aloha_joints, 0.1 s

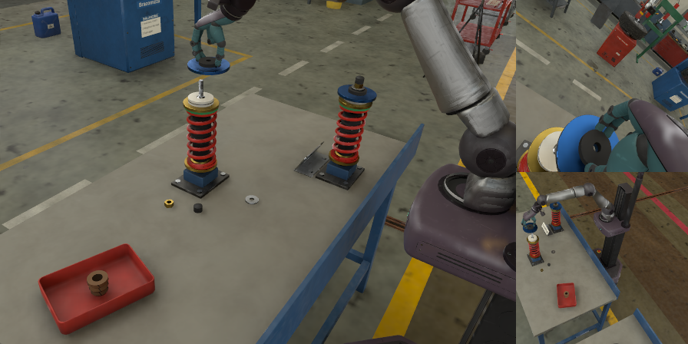R joints -6 42 -17 58 17 44 -9, 755 -22 1107, 1 0 -100, 100 -6 1, 43, tips 15 16 124, 24 74 126, 6 74 125, -10 42 56, -22 42 51. Torso joints 695. Base. Camera 65 869 1502, 42 -72 -55, -84 -54 7
[-0.101, 0.739, -0.305, 1.015, 0.296, 0.762, -0.150, 0.44, 0.015, 0.016, 0.124, 0.024, 0.074, 0.126, 0.006, 0.074, 0.125, -0.010, 0.042, 0.056, -0.022, 0.042, 0.051, 0.695, 0.000, 0.000, 0.000]

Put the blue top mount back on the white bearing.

[-0.142, 0.740, -0.293, 1.032, 0.285, 0.743, -0.142, 0.29, 0.018, 0.048, 0.116, 0.022, 0.057, 0.122, 0.006, 0.059, 0.120, -0.011, 0.042, 0.057, -0.022, 0.042, 0.051, 0.695, 0.000, 0.000, 0.000]
